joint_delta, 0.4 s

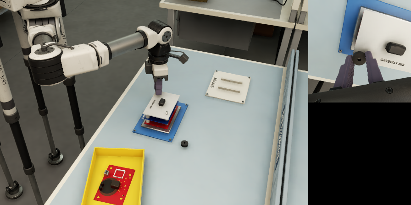R joints 43 100 -87 118 -80 88 31, 647 124 85, 0 -1 -100, 70 -72 0, 22. Torso joints 629. Base. Camera 1214 -690 837, -45 63 -63, 81 59 1

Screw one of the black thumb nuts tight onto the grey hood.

R498533481499517463999478 B500500500
